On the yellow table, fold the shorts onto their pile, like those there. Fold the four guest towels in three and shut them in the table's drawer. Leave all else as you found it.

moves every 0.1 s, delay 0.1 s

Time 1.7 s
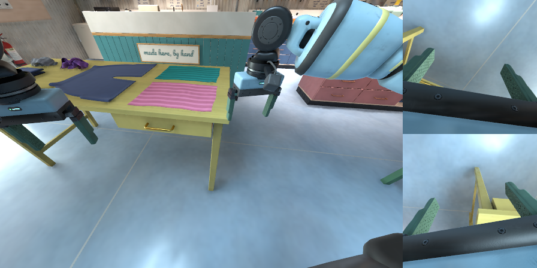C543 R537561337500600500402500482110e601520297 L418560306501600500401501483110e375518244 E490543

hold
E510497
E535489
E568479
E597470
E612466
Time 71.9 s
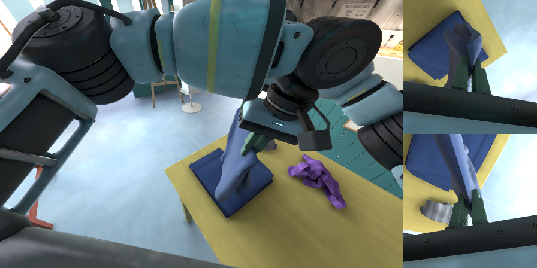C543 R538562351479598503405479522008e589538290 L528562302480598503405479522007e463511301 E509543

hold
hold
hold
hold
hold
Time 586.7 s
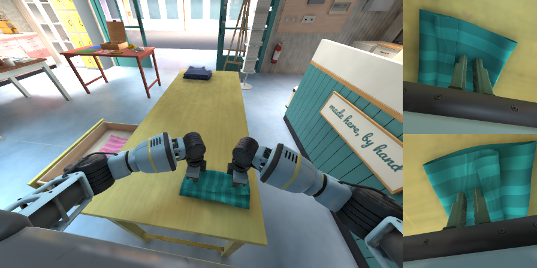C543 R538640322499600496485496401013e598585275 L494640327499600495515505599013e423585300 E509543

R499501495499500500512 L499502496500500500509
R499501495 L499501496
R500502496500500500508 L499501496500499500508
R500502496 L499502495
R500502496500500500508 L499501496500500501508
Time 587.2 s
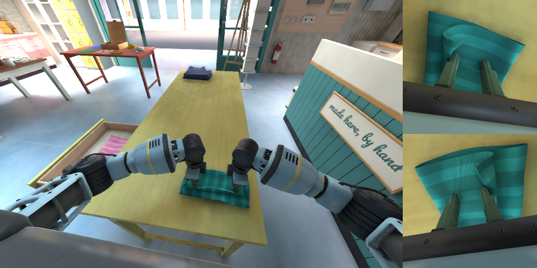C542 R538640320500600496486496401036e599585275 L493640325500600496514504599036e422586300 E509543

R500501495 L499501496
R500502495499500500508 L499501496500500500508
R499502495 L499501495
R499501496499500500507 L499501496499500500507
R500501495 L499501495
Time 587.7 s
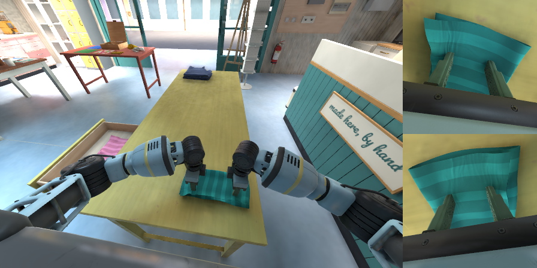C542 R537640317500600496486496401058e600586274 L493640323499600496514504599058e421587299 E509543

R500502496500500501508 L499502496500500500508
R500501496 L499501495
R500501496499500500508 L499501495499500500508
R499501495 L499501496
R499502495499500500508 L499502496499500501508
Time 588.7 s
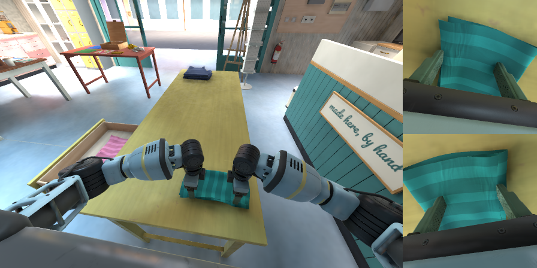C543 R537640313499600496486496401083e601586273 L492640319499600496514504599083e419587298 E509543

R499502497 L498501499
R496502495 L496501496
R492502492 L492501492
R489501489 L489501489
R488501487499500500500 L488501488
R488502487 L488501487
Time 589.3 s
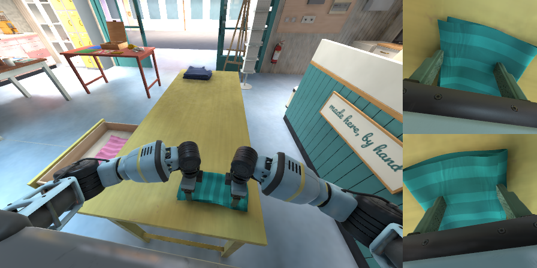C543 R533640310499600496486496401083e599588273 L489640315499600496515504599083e415588296 E509543

R488501486 L488501486
R489501486 L488501486
R490501486 L489501486
R490501486 L490501486
R490501485 L490501486
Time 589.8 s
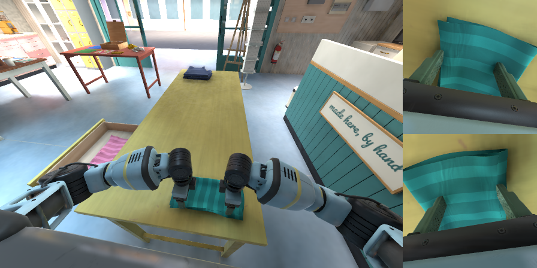C543 R528640302499600496485496401083e597590272 L483640308499600496515504599083e408589293 E509543

R491501485 L491501485
R492501485 L492501485
R493501485 L492501485
R493501485 L493501485
R494501485 L493501484
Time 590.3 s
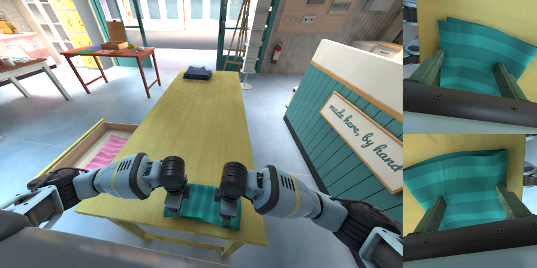C543 R523640295499600496485496401083e595593271 L478640300499600496515504599083e403590290 E509543

R494501485 L494501484
R495501484 L495501484
R495501484 L495501484
R496501484 L496501483
R496501483 L496501483
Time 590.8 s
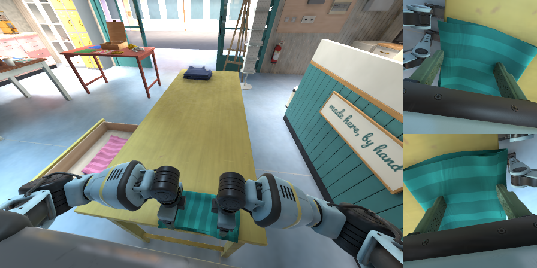C543 R520640286499600496486496401083e594595269 L476640291499600496515504599083e400591287 E509543

R497501483 L496501483
R497501485 L497500484
R498501488 L498501487
R499501492 L499501492
L500501497500500499500
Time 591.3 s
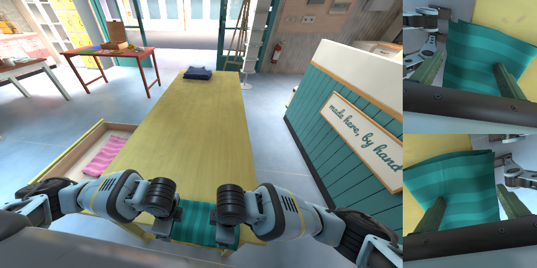C543 R519640278499600496486496401083e594597268 L474640283499600496515504599083e399592285 E509543

hold
hold
hold
hold
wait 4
R501497500e501496503 L500497500
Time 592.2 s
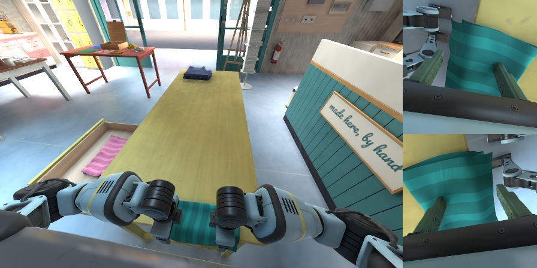C543 R519640278499600496486496401083e594597268 L474640283500600497514503599083e398592285 E509543

R501493500500500500492e502491507 L500493500499500500492
R500489501e503485511 L500489501
R501487501e503482512 L500486501
R504487503e505485509 L499486504
R507488505e507490504 L498488507
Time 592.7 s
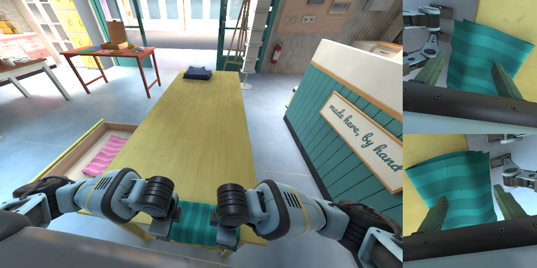C543 R520635279499600496486496401075e596590273 L474635283500600496514504599075e398590286 E509543

R508490505e507490503 L498491507
R507494504e507489504 L498494506
R503497503
R501499501
hold
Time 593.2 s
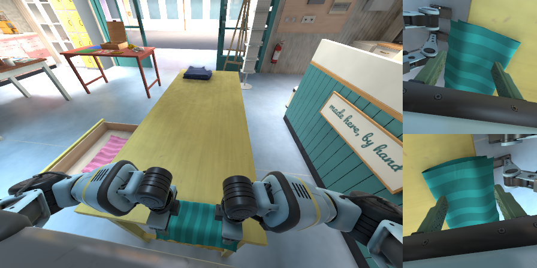C543 R522631281499600496486496401075e599586274 L473631286500600496514504599075e398588287 E509543

L500500500
B499500500
B493501500
B482504500
B469506500
B457508499
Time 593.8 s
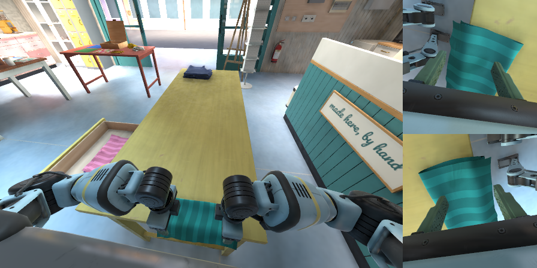C543 R522631280499600496486496401075e597586271 L473631285499600495514505599075e396588284 E508543

R499499497500500500500 B448510499
B443512499
B440512500
B440512500
B443511499
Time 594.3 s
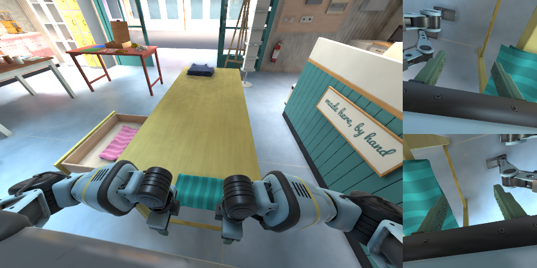C543 R523631281499600496486496401075e598587271 L473631286500600496514504599075e397588284 E509543

B449510499
B457508500
B468506500
B480504499
B492502500
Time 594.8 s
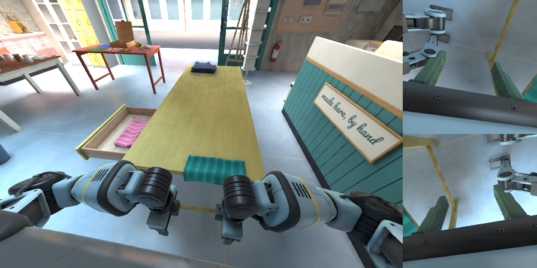C542 R523631281499600496486496401075e599587274 L473631286500600496514504599075e398588288 E509543

hold
hold
hold
hold
hold
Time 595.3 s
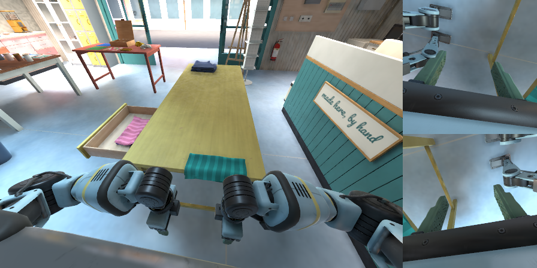C543 R522631281499600496486496401075e598586274 L473631286500600496514504599075e397588287 E509543

hold
hold
R502502504503500500500 L501502504503500499500
R504503507508500499500 L503503509508500499500
R507505511512500498500 L505505513512500498500
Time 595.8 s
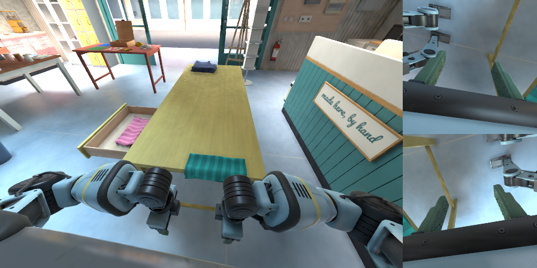C543 R523632282499600499486499401075e599586274 L473632287500600499514501599075e398589287 E509543

R509507515515500498500 L506506517515500497500
R509508516516500498500 L505507518516500497500
R509507516516500497500 L505507518516499498500
R509507515516500497500 L506507518516499498500
R508507515516500498500 L506506517516500497500
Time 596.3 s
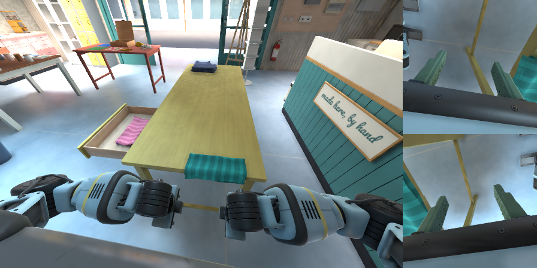C543 R528635290504596528486528405075e603586272 L476635296504596527513472595075e398591286 E509543

R508506515517500498500 L506506517517500497500
R508506515517500497500 L505506516517500497500
R508506514516500497500 L505506515516500497500
R509506514516500498503 L505505515516500497503
R508505513516500498500e503502496 L505504515517500497500
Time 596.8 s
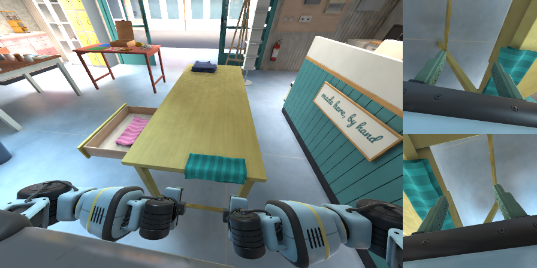C543 R532639298508583556489556418076e605588269 L479639305508583555512444582075e398594283 E509543

R508505512517501498500e500503497 L505505514517500498500
R507505513517500498500 L505505513516499498500
R507505512516500497500 L505505513516499497500
R508505512516500497500 L504505513517500497500e504506497
R507504511516500498500 L504504512517500497500
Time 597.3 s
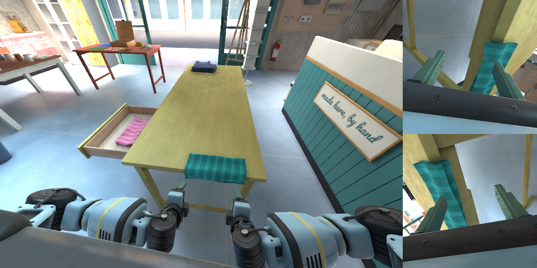C543 R536642305512561578491579440078e605591267 L482642313511561578508421560078e400599280 E509543

R507504511517500498500 L504504512516500497500
R507505511517500498500 L504504511516500497500
R507504510516500497500e494506499 L504504510516500498500
R506504509516500497500 L504504510517500498500
R506504510516500498500e495512493 L503504509516500497500
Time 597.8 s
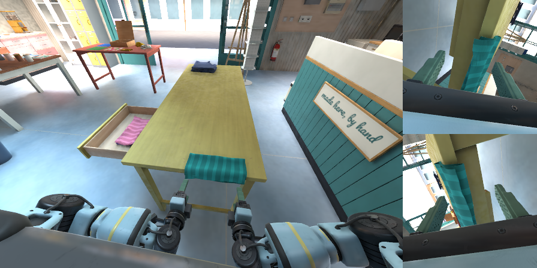C543 R540644311514533593496594468078e602595265 L484644320514533593505406533078e405603278 E509543

R506504509516500498500e496516487 L503505508516500497500
R507504508516500498500 L504504508516499498500
R506504507516500498500e492513491 L504504507515499498500
R504503505513500498500e493513490 L502504505513500498500
R503502503509500499500e496510492 L501502504509500498500
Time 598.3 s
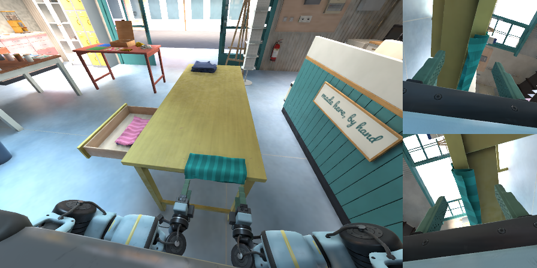C543 R544646315514503599500600497078e599602259 L486646324514503599500400503078e412608276 E509543

R502501502504500499500 L501501502504500499500
hold
R500500500500500500500
L500500499500500500500
hold
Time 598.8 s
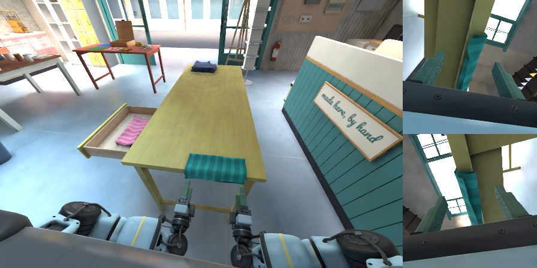C543 R544647316514497599501600503078e599603258 L486647324514497599499400497078e413609275 E509543

R500500501 L500500500
R500499504 L500499503
R501498507 L500498507
R502498511 L501497510
R502497514 L502496512e502494507
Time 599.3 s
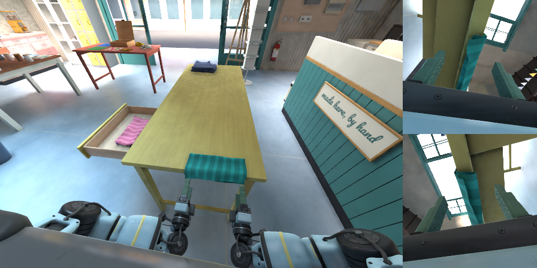C543 R545646319514497599501600503078e599603259 L486646327514497599499400497078e413608276 E509543

R502497515 L502496513e502494508
R502498516 L502497512
R502499515500500500500 L501498510
R502497515 L502496511
R503498516 L502497510
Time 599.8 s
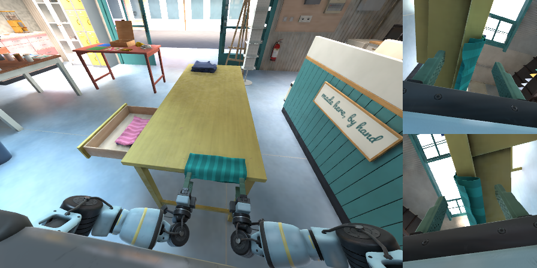C543 R546645327514496599500600503078e599601261 L487644333514497599499400497078e414606279 E509543

R503499517 L502498509
R502499515 L501498509
R502497512 L501497508500501501500
R501495507 L500495505
R501493504e501495505 L500493503
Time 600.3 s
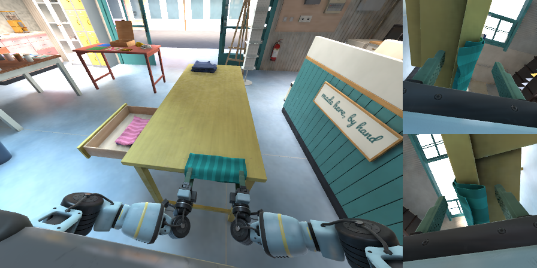C543 R547643334514497599500600503078e598599263 L488642338515497599500400497078e414605281 E509543

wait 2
L500500500
hold
R500499500
R500498500
R500496499 L500499501501499499500
